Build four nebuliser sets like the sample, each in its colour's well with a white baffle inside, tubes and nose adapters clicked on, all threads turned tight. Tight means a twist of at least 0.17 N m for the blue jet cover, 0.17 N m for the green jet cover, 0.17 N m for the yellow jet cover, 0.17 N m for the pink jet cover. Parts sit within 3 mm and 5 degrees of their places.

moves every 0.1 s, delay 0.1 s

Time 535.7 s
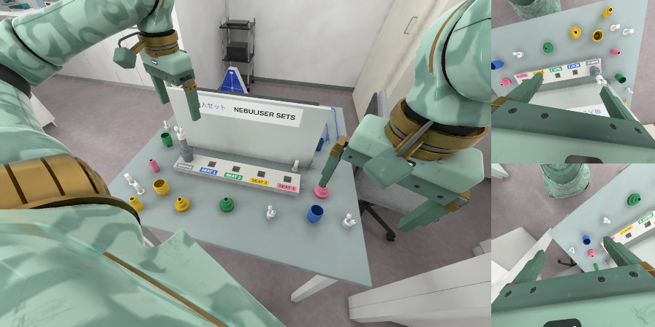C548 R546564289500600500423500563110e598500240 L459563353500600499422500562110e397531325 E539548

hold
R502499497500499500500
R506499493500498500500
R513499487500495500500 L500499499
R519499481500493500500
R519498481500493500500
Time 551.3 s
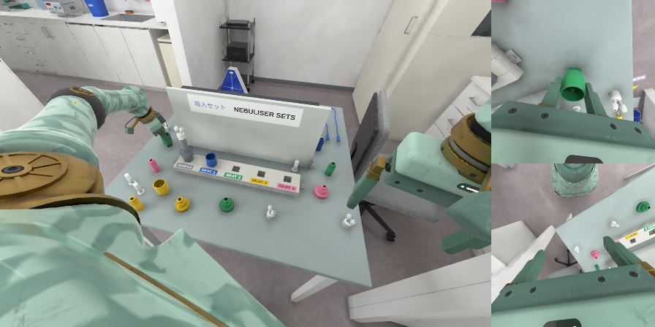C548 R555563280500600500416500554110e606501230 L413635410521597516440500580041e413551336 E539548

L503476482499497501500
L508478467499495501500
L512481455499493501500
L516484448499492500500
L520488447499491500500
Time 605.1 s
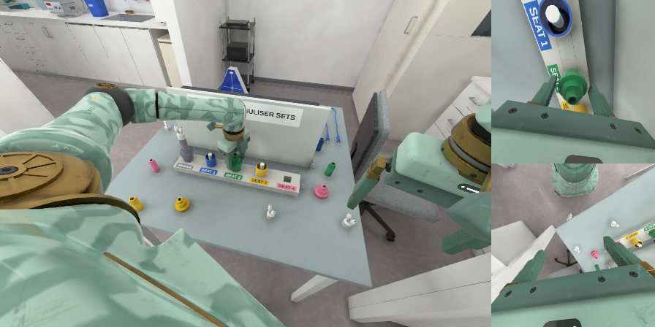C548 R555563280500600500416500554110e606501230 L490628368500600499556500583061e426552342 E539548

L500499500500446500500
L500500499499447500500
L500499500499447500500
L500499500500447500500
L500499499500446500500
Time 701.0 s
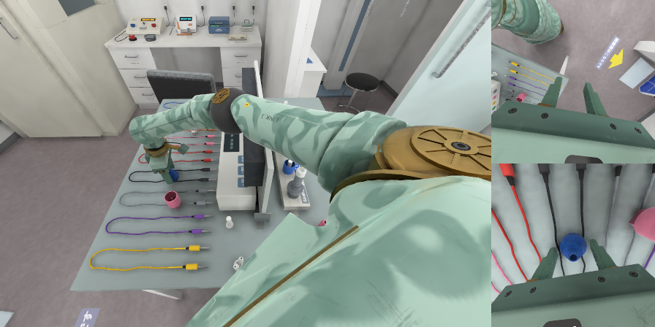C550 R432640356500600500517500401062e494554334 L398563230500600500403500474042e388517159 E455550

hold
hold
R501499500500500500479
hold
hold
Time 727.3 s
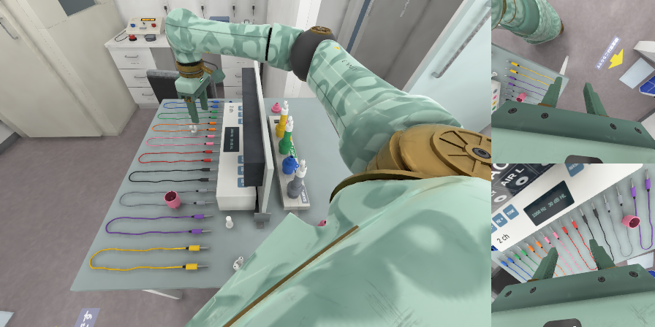C550 R466588376500600500474500403061e534535353 L398563230500600500403500474042e387517159 E455550

B463511502
B453513503
B449515503
B453514503
B464511502
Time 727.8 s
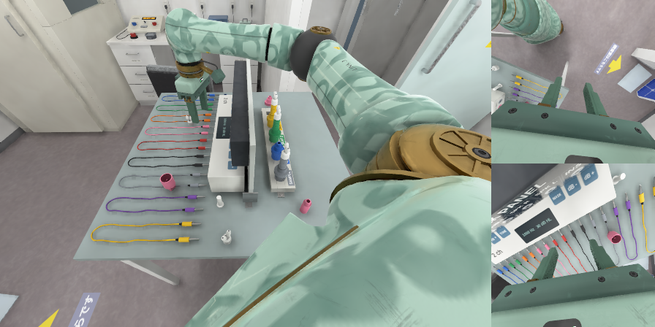C550 R466587376500600500474500403061e533535356 L398563230500600501403500474042e386517162 E455550

B479506501
hold
hold
hold
hold
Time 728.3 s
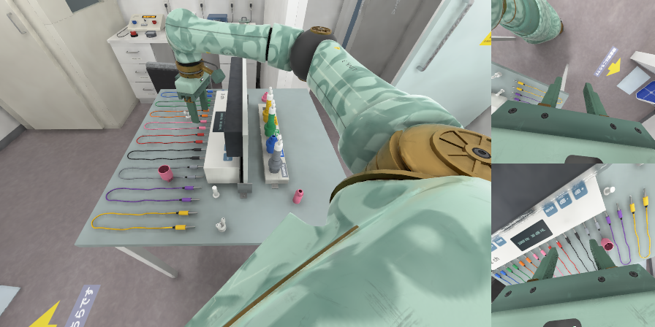C550 R466588376500600500474500403061e534535352 L398563230500600500403500474042e388517159 E455550

hold
hold
hold
hold
Re499491500
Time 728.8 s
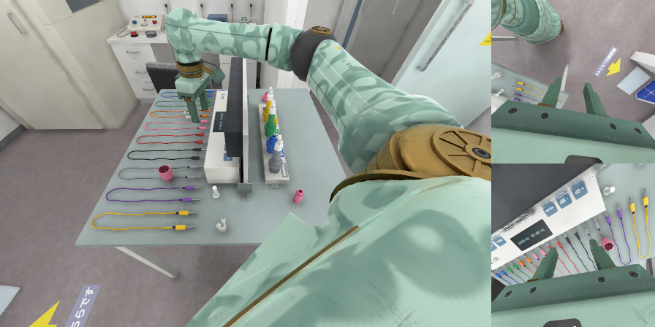C550 R466588376500600500474500403061e534535353 L398563230500600500403500474042e387517159 E455550

Re500481499
Re499475498
Re499476497
Re496477497
Re496477496
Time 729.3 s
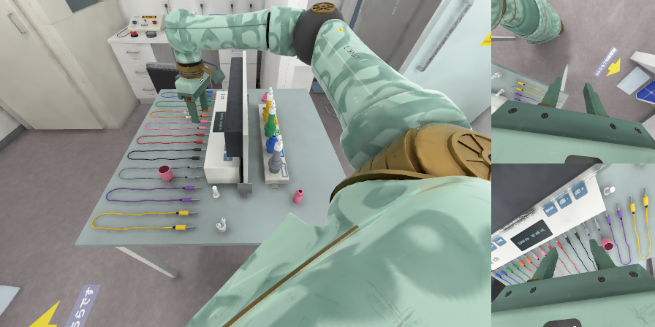C550 R466588376500600500474500403061e534526352 L398563230500600500403500474042e387518159 E455550

Re494477494
R500498500e492475493
Re490476492
hold
hold
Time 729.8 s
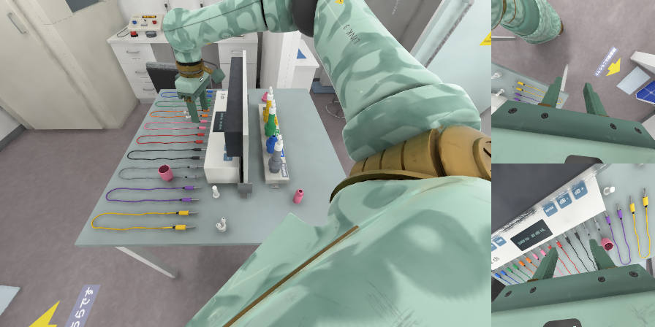C550 R466588376500600500474500403061e530514349 L398563230500600500403500474042e388517159 E455550

hold
hold
hold
R493505495501500500500
R485512489e489510501
R474522483e482522502
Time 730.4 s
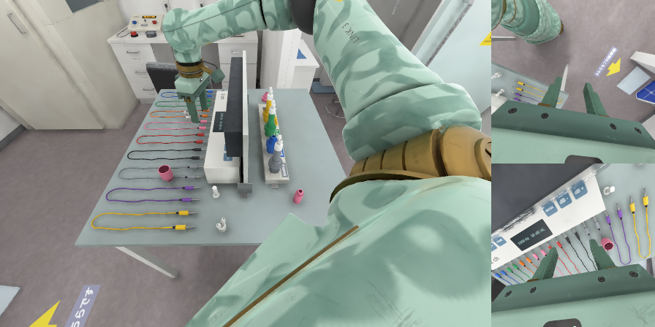C550 R465588376499600500474500403061e529513349 L398563230500600500403500474042e387517159 E455550

R466530479e474531501 Le500500500
R462534476e467531497
R461533475e463523491
R462534475
R461534476
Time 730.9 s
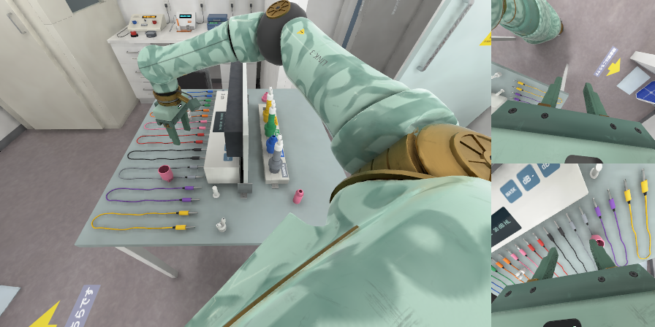C550 R448603365500600500474500403061e514526348 L398563230500600500403500474042e387517159 E455550

R461534476500500500500
R464533477
R474530483
R485525491
R494516497
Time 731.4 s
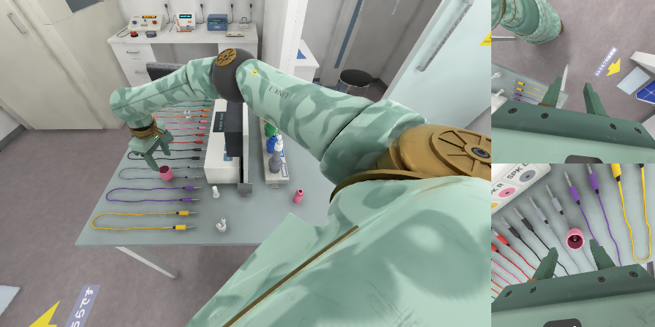C550 R430621354501600500474500403061e495540337 L398563230500600500403500474042e388517159 E455550

R499507500
hold
hold
hold
hold
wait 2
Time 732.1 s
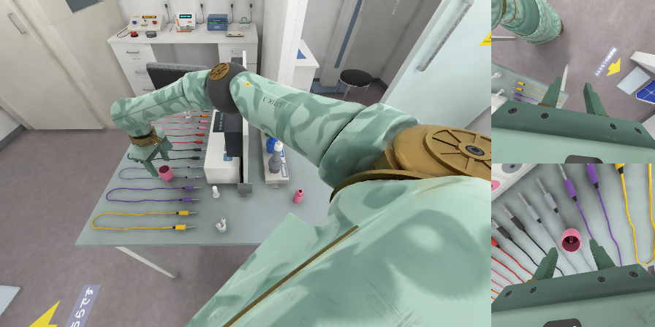C550 R428625353500600501474501403061e493543336 L398563230500600500403500474042e387517159 E455550

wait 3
R502504501
R503510502499500501493
R503518502
R501523501
R500520499
R500513499
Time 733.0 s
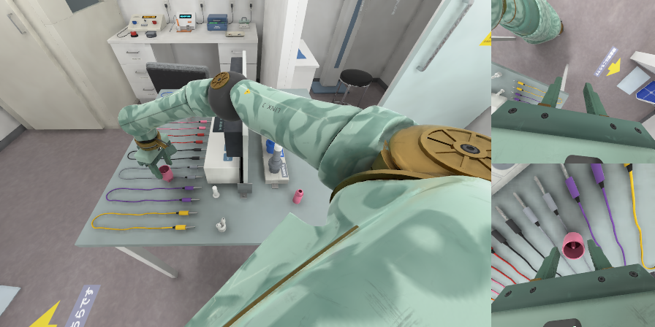C550 R429632354500600500474500403054e493548335 L398563230500600500403500474042e387518159 E455550

R500505500
hold
hold
R500500499500500500484
hold
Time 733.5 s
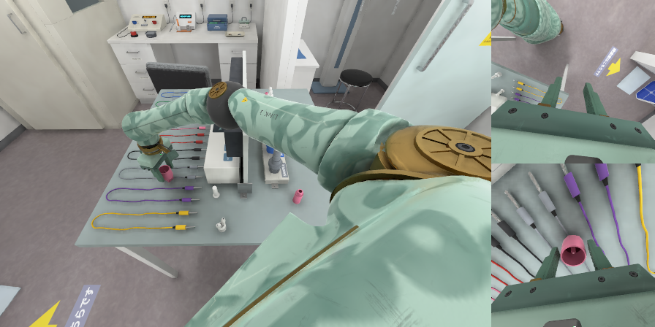C550 R429635354500600500474500403054e492551333 L398563230500600500403500474042e387517159 E455550

hold
hold
hold
R501499500500500500496
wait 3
R500489500
R501478498e504480508
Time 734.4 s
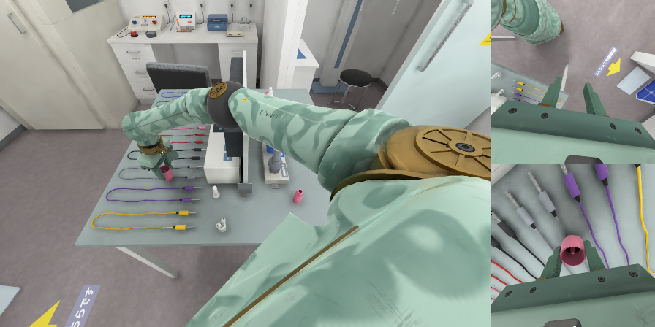C550 R429635354500600500474500403041e492551334 L398563230500600500403500474042e387517159 E455550

R506464491
R512457481
R518458470500500499500
R524464462
R526468458e520461508
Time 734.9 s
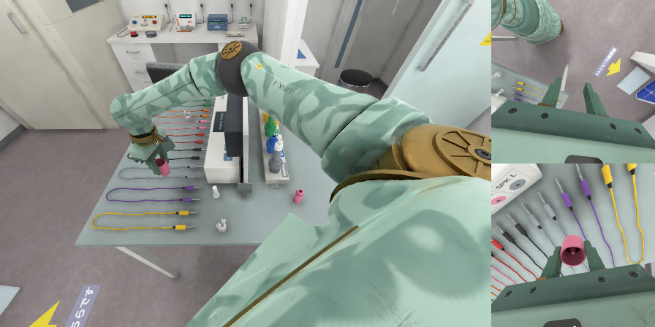C550 R433618347499600501474500403041e499534341 L398563230500600500403500474042e387517159 E455550

R526469457e518462504
R527470457e514465500 Le500500499
R525471459
R520477467
R514483476
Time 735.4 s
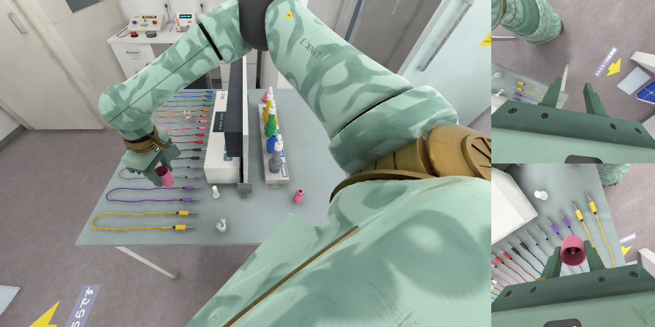C550 R446602326499600501474500403041e509515343 L398563230500600500403500474042e387517159 E455550

R508491487
R503497496500500499500
hold
R500500500
hold
